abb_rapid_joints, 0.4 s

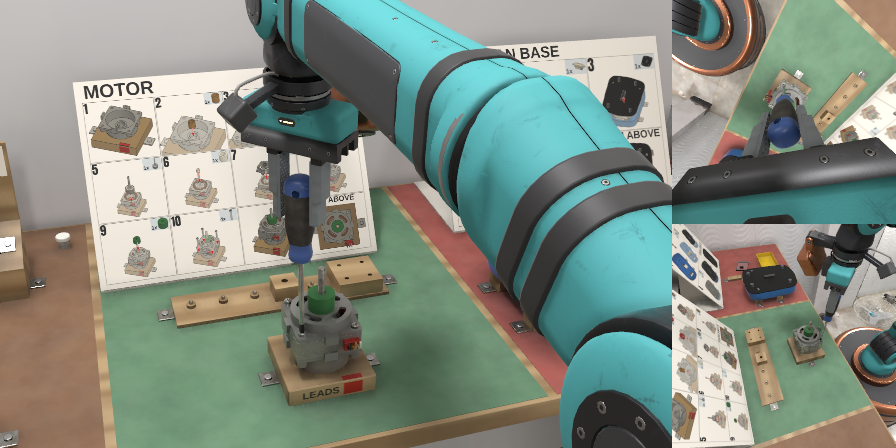R joints 7 -16 105 0 91 49, 492 -55 254, 0 0 -100, 83 56 0, 33. Camera -180 280 655, 76 -43 -49, -48 -88 2
MoveAbsJ [7.1,-15.5,104.6,-0.2,90.7,49.1], vmax, fine, tool0;
g_MoveTo 33.0;

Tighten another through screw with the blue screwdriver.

MoveAbsJ [7.2,-15.0,104.4,0.0,91.0,108.7], vmax, fine, tool0;
g_MoveTo 0.7;
